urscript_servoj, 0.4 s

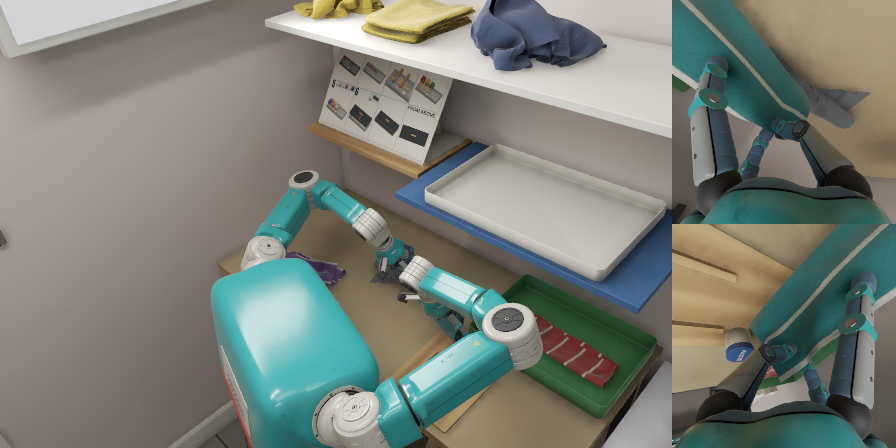R joints 109 31 -84 111 -105 82 -74, 442 1 116, 46 3 -89, 89 -1 46, 0, tips 0 10 117, 84 0 118, 0 23 121, -75 0 122. L joints 76 67 -57 135 -112 93 -95, 439 226 118, 47 3 -88, -88 -4 -47, 0, tips 0 -11 117, 76 0 122, 0 -23 121, -75 0 122. Torso joints 304. Base. Camera -168 -797 1153, 30 75 -59, 90 -43 -8
servoj([1.8942, 0.5357, -1.4663, 1.9293, -1.8388, 1.4230, -1.2967]) # right
rq_move(255) # right
set_thumb([0.000, 0.010, 0.117]) # right
set_index([0.084, 0.000, 0.118]) # right
set_middle([0.000, 0.023, 0.121]) # right
set_ring([-0.075, 0.000, 0.122]) # right
servoj([1.3282, 1.1686, -0.9921, 2.3506, -1.9555, 1.6231, -1.6581]) # left
rq_move(255) # left
set_thumb([0.000, -0.011, 0.117]) # left
set_index([0.076, 0.000, 0.122]) # left
set_middle([0.000, -0.023, 0.121]) # left
set_ring([-0.075, 0.000, 0.122]) # left
set_torso([0.304])
set_base([0.000, 0.000, 0.0000])

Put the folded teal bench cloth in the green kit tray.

servoj([1.8677, 0.6174, -1.4808, 1.9725, -1.9787, 1.3382, -1.3347]) # right
set_thumb([0.000, 0.017, 0.112]) # right
set_index([0.085, 0.000, 0.118]) # right
set_middle([0.000, 0.007, 0.114]) # right
servoj([1.3821, 1.0845, -1.0550, 2.3273, -2.0829, 1.7195, -1.6039]) # left
set_thumb([0.000, -0.016, 0.112]) # left
set_index([0.075, 0.000, 0.122]) # left
set_middle([0.000, -0.007, 0.113]) # left
set_base([0.000, 0.000, -0.0004])
